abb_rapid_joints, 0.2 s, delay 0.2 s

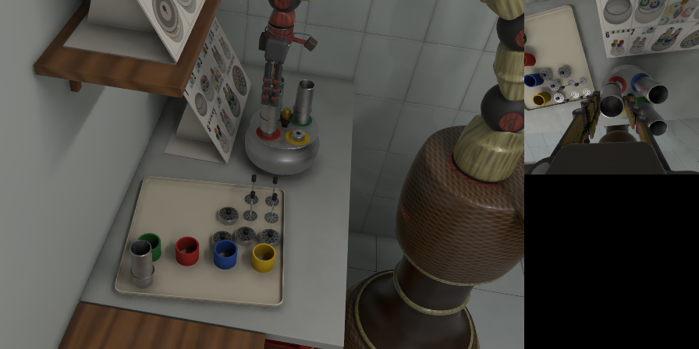R joints 19 12 23 86 1 58 1, 590 -191 277, 0 1 -100, -35 -94 -1, 46. Torso joints 251. Camera 883 1023 1168, -17 -70 -69, -98 15 9
MoveAbsJ [19.1,12.4,23.3,85.7,0.6,58.4,1.2], vmax, fine, tool0;
g_MoveTo 46.0;
Set_torso [250.6];

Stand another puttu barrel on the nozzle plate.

MoveAbsJ [21.0,12.8,23.8,85.9,0.1,57.4,-0.4], vmax, fine, tool0;
g_MoveTo 37.2;
